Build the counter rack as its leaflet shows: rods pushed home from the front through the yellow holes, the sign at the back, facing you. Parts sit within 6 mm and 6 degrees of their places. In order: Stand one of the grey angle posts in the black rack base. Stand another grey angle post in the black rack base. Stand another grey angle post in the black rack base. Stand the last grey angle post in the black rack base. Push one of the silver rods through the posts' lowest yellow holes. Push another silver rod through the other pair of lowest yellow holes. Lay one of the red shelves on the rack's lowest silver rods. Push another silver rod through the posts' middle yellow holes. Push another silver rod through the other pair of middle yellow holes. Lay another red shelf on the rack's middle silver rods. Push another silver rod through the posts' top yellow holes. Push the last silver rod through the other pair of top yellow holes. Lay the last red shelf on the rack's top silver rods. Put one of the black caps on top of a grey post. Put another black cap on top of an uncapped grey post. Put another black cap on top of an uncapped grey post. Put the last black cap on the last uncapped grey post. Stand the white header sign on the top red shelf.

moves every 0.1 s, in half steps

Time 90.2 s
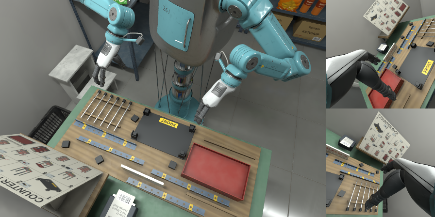C560 R451649376500600500430500428096t515488623i521606624m504606625e424607453 L541657340500600500570500572096t515512623i521394624m504394625e621639376

hold
L499504494503500501500
L498510483
L495520471506500504500
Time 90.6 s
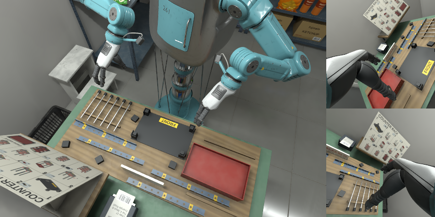C560 R451649376500600500430500428096t515488623i521606624m504606625e424607453 L541658338499600502570499572096t515512623i521394624m504394625e621639376

L490530458511498508500
L489532461510498511500
L490528476505498511500
L494516492
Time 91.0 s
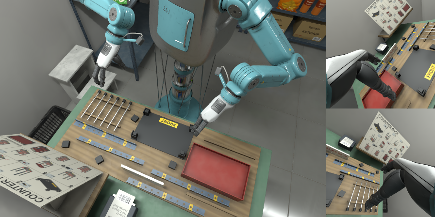C560 R451649376500600500430500428096t515488623i521606624m504606625e424607453 L539664332493599508569500572096t515512623i521394624m504394625e620642376

L497506499499500503500
L500502500
hold
hold
R500502500 L500500500
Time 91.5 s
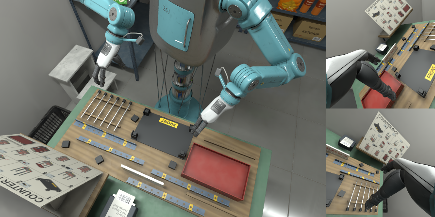C560 R451649376500600500430500428096t515488623i521606624m504606625e424607453 L539665332492599507569500572096t515512623i521394624m504394625e620642377

R500512500e497494499 L500510500e500510500
R500528500e495498498 L500528500e500528500
R499544498e494508496 L499544498e500542500
R499554498e494520496 L497554499e499548503
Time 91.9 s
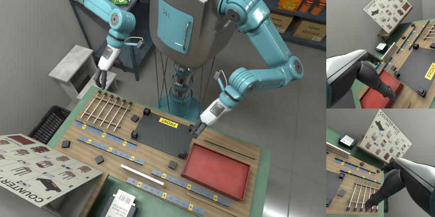C560 R451655376500600500430500428096t515488623i521606624m504606625e423607452 L538670332492599507569500572096t515512623i521394624m504394625e620647377

R500554500e494524496 L500554500e500548504
R501548502e494526496 L501548502e500546504
R500538500e496524496 L500540500e498544501
R500526500e496518496 L500528500e498538496
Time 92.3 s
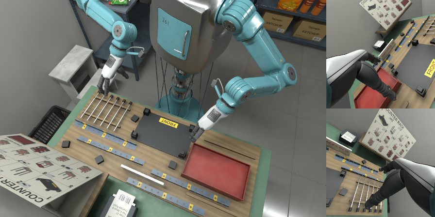C560 R451665376500600500430500428096t515488623i521606624m504606625e422612451 L538681332492599507569500572096t515512623i521394624m504394625e619657378

Re496504497 Le500522496
hold
hold
hold
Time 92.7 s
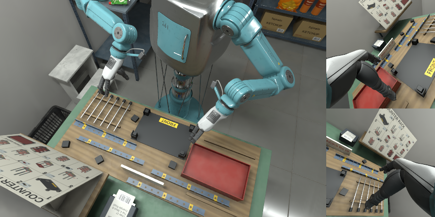C560 R451666376500600500430500428096t515488623i521606624m504606625e422613451 L538682332492599507569500572096t515512623i521394624m504394625e619660377

hold
R500502500
hold
Li501500500
Li502500500m501500500
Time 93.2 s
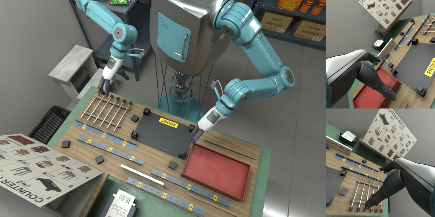C560 R451666376500600500430500428096t515488623i521606624m504606625e422613451 L538682332492599507569500572096t515512623i522395624m504394625e619660377

Li502500500m502500500
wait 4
L499502498i501502501
L497506490t500495501i501509501m500506500
L493512481502496499500t500489501i500514501m500512500
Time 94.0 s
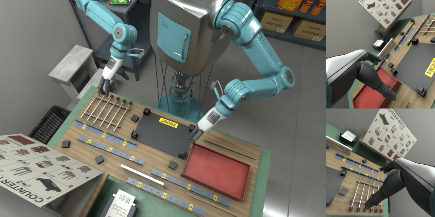C560 R451666376500600500430500428096t515488623i521606624m504606625e422613451 L538683331492599507569500572096t515511623i524398625m506395625e619660377

L486524462504494498500t500488501i500512500m500512500
L477536445504490498500t500487500i500510500m500512500
L470546428505488497500t500488500i500511500m500512500
L464554415506486495500t500488500i500511500m500512500
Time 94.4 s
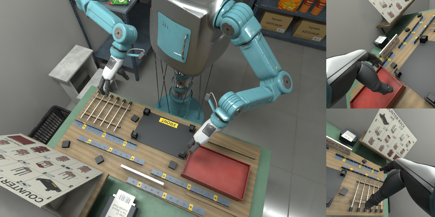C560 R451666376500600500430500428096t515488623i521606624m504606625e422613451 L535688323493599510565497576071t515497624i524412626m506409625e613660370

L461556408505482493500t500488500i500511500m500512500
L457556405505482493500t500489500i500512500m500512500
L454556404506482490500t500490500i500512500m500512500
L451554406507482487500t500491500i500513500m500512500
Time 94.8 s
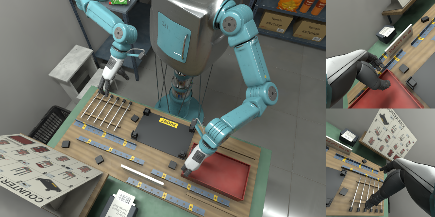C560 R451666376500600500430500428096t515488623i521606624m504606625e422613451 L526701301498599516554488584039t515481624i524429626m506427625e595662359

L449552412510480484500t500490500i500506500m500511500
L449552420509480482500t500490500i500505500m500505500
L459548445505484484500t500500499m500501500
L473544469503490487500t501493498i499507498m500505498
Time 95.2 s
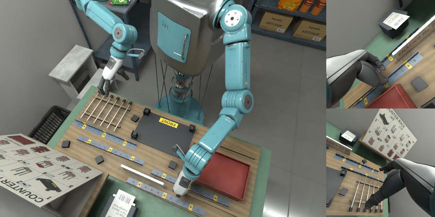C560 R451666376500600500430500428096t515488623i521606624m504606625e422613451 L517712285507597523540476588021t515472624i524437626m506435626e570660351

L488538490500494491500t500499500i500501500m500502500
L496528502t500495499i500503499m500502499
L501516502t501485496i499506498m500506498
Lt500500501i500498500m501500500
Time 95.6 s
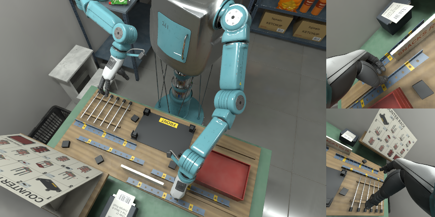C560 R451666376500600500430500428096t515488623i521606624m504606625e422613451 L516718284510597524537474589010t516466623i523442624m506439624e564660351

Lt500499500i500499500m500501500
Lt499507503i501495502m500496502
Lt499504501
hold
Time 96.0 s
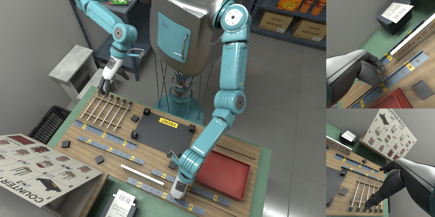C560 R451666376500600500430500428096t515488623i521606624m504606625e422613451 L516718284510597524537474589015t515468624i524438626m506438625e564660351

Lt500501500
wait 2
L500508504
L501516506
L502528508
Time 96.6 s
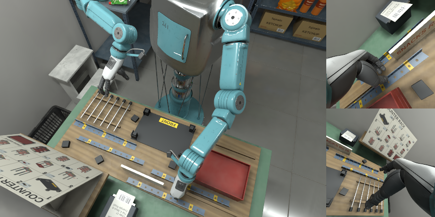C560 R451666376500600500430500428096t515488623i521606624m504606625e422613451 L516720284510597524537474589016t515469624i524438626m506438625e565660351

L504536509
L504534509501502502500
L504524507
hold
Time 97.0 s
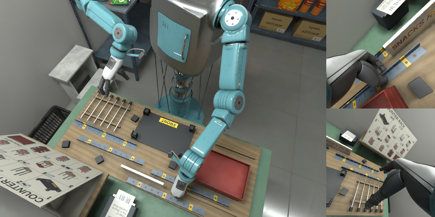C560 R451666376500600500430500428096t515488623i521606624m504606625e422613451 L516727286510597524538474589016t515469624i524438626m506438626e565663353

hold
hold
Lt500495500i500507500m500505500
hold
Lt500495500i500507499m500506499
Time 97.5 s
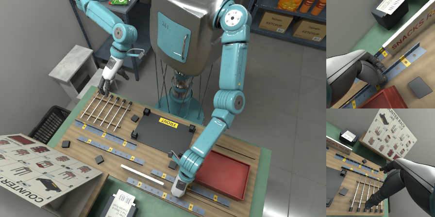C560 R451666376500600500430500428096t515488623i521606624m504606625e422613451 L516727286509597524538474589007t515465624i524444626m506442626e565663353

Lt500496500i500507499m500506500
Lt500496500i500502499m500505500
Lt500496500m500505500
Lt500499499i499502499m500501499
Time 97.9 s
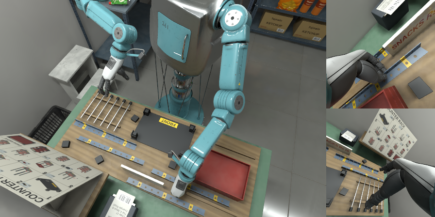C560 R451666376500600500430500428096t515488623i521606624m504606625e422613451 L516726286509597524538474589001t515462625i524446625m506447626e565663353

Lt501491497i498506499m500504498
Lt502483493i498510497m499508495
Lt503477490i497512495m499511494
hold
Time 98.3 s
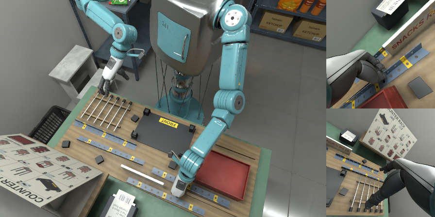C560 R451666376500600500430500428096t515488623i521606624m504606625e422613451 L516727286509597524538474589000t515460624i524448625m506448625e565663353

Lt504479491
hold
hold
Lt503479491
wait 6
L490500503
L481500507
L476500510
